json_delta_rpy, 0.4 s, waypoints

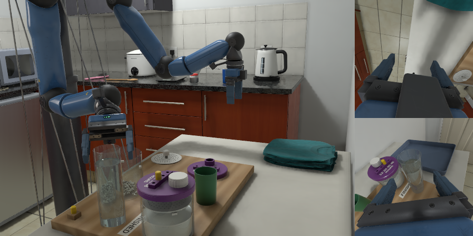R 497 -468 176, 51 -73 -46, -82 -57 0, 94. L 596 230 185, 0 0 -100, 0 -100 0, 94. Base. Camera 996 -1082 456, -44 87 -25, 90 44 -4

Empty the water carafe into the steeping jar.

{"right": {"position": {"x": 4.0, "y": -5.7, "z": -2.9}}, "left": {"position": {"x": -0.3, "y": 0.0, "z": -0.2}}, "base": {"forward": -0.1, "left": -0.2, "turn_left": 0.0}}
